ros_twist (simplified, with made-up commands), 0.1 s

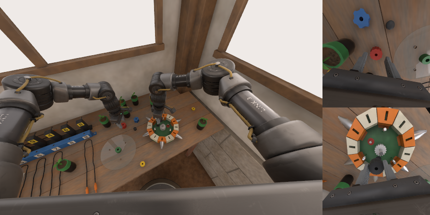R 523 -11 934, -1 0 -100, -96 27 0, 38. L 537 251 881, 0 0 -100, -99 11 0, 50. Base. Head -3 50. Camera 127 -4 1522, 64 -3 -77, -5 -100 0

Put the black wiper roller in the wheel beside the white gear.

right_twist: {linear: {x: -0.004, y: 0.021, z: -0.069}, angular: {x: 0.00, y: 0.00, z: 0.00}}
right_gripper: {position: 0.029}
left_twist: {linear: {x: -0.001, y: -0.002, z: -0.005}, angular: {x: 0.00, y: 0.00, z: 0.00}}
left_gripper: {position: 0.050}
cmd_vel: {linear: {x: 0.000, y: 0.000}, angular: {z: 0.00}}
head: {pan: 0.00, tilt: 0.00}
